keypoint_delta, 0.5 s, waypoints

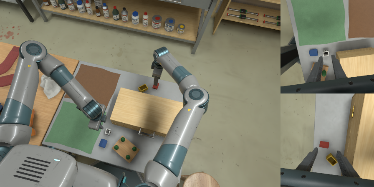R 112 1126 596, 0 100 -2, -32 -2 -95, 67. L -214 1102 292, 0 100 0, 25 0 97, 31. Base. Camera 1265, 0 92 40, 100 0 0

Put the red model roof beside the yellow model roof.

R500624511502498506501501506 L500500500 B500500500
